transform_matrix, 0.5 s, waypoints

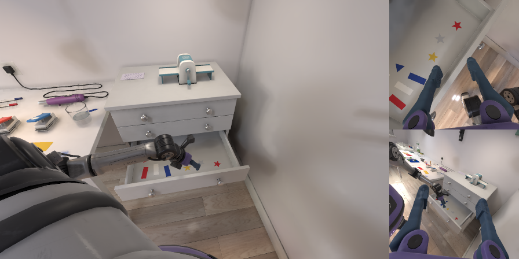R 437 -107 1113, 5 99 -15, 100 -6 -4, 100. L 434 296 655, 46 -16 -87, 6 -98 21, 54. Camera 108 48 1242, 60 42 -68, 57 -82 0
right matrix: 0.053 0.997 0.053 0.437 0.145 -0.060 0.988 -0.107 0.988 -0.044 -0.147 1.113; gripper: 0.100
left matrix: 0.886 0.060 0.460 0.434 0.151 -0.975 -0.162 0.296 0.439 0.213 -0.873 0.655; gripper: 0.054

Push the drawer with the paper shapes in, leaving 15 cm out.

right matrix: 0.052 0.997 0.054 0.437 0.145 -0.061 0.988 -0.107 0.988 -0.044 -0.148 1.113
left matrix: 0.914 0.032 0.403 0.368 0.159 -0.945 -0.285 0.227 0.372 0.325 -0.869 0.622
